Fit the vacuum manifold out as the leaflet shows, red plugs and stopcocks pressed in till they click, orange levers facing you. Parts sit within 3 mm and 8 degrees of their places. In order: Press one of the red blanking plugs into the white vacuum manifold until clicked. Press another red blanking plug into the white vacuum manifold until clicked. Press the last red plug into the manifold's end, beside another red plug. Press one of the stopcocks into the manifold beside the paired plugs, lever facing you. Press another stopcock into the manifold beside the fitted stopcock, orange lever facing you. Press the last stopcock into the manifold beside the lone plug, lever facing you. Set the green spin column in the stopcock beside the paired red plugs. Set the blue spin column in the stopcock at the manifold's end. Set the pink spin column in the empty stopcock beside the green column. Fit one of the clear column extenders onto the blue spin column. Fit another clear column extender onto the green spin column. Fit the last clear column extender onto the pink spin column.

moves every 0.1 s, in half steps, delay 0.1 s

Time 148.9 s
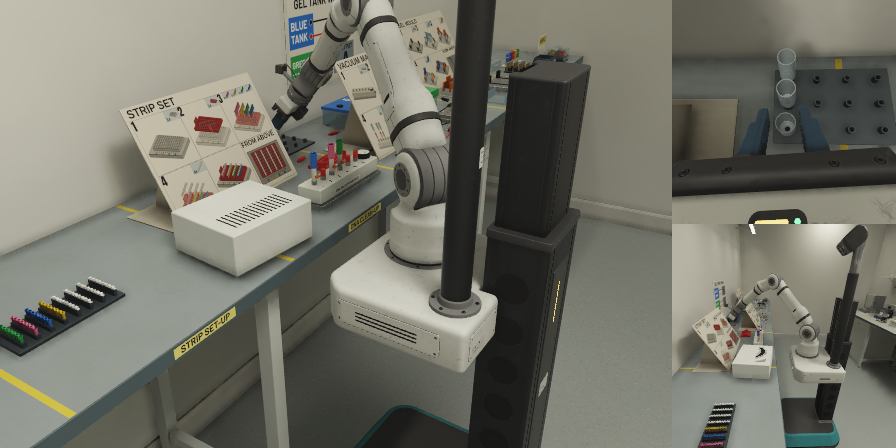C525 R450631683442576531547500588032e515535593

R501514499
R501502501500500500500
hold
R500500500
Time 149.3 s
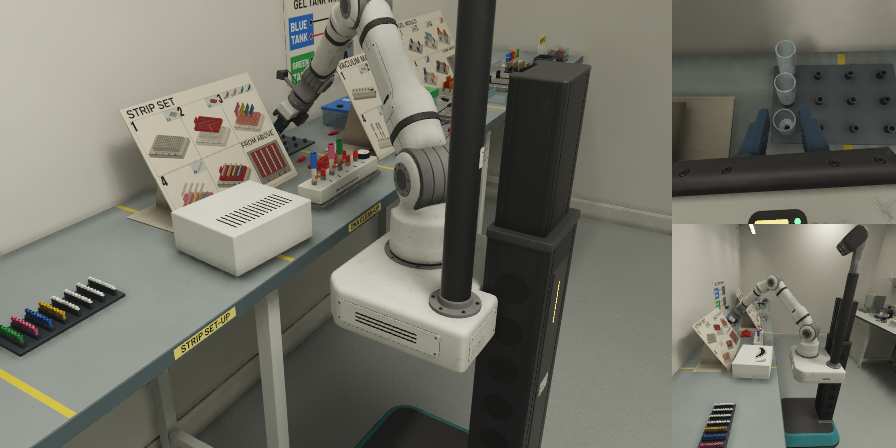C525 R450634683442575531547500588032e514536594

R500500500500500500489
hold
hold
hold
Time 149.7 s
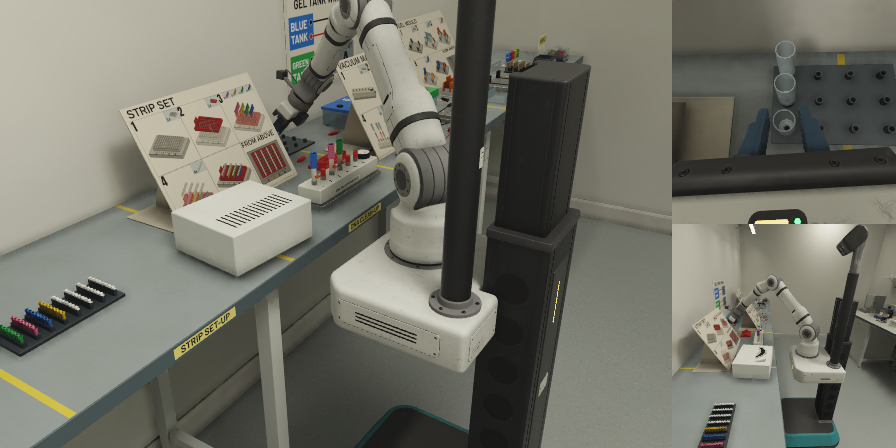C525 R450634683442575531547500588027e514536594

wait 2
R501496499
R501482499
R501466499
R507458495499498501500
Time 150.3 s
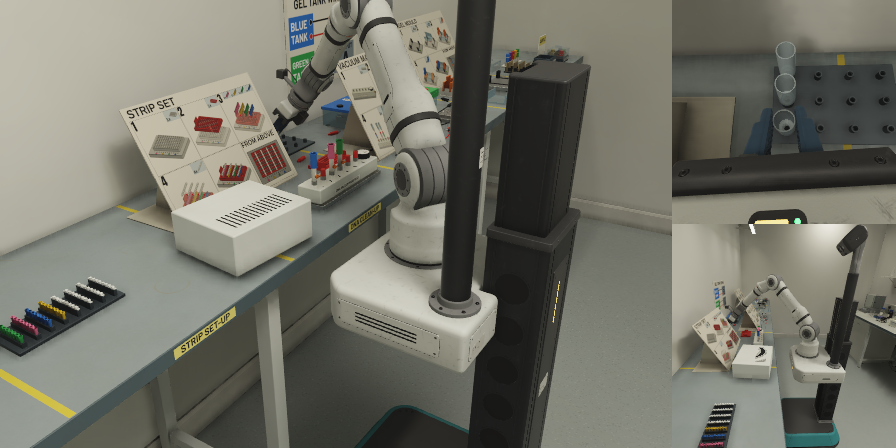C525 R450632683442575531547500588023e515536594

R516458488496496502500
R537454468494490503500
R552450445494482503500
R559448419499478501500
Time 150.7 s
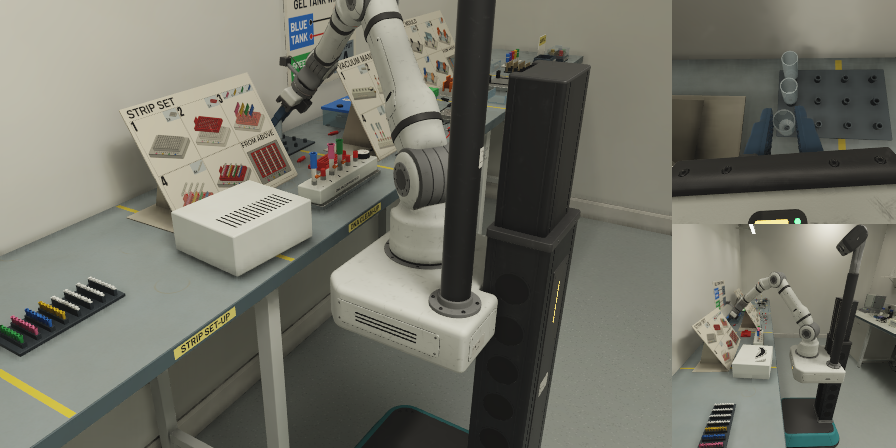C525 R454623680440575527543503590023e518531589

R556452399503478497500
R551456384504480496500
R547460379504480496500
R547462379501480499500
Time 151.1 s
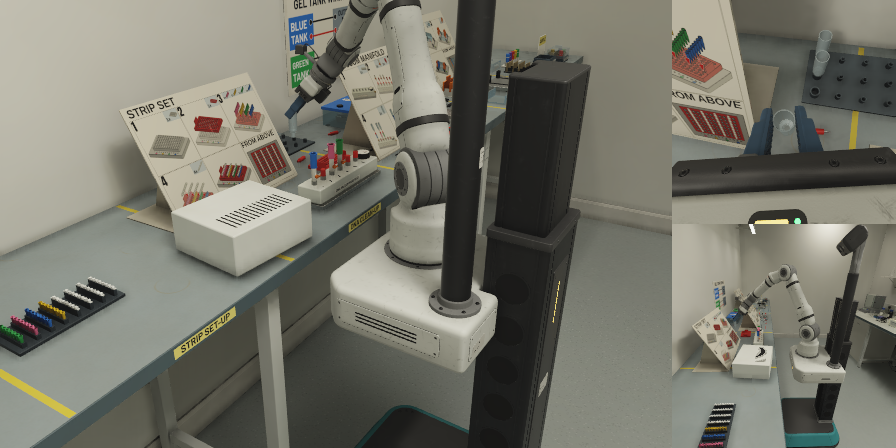C525 R466613660437575519529501596023e527519574

R547462379499480501500
R547462379499480501500
R546464377499480501500
R546468377499480501500
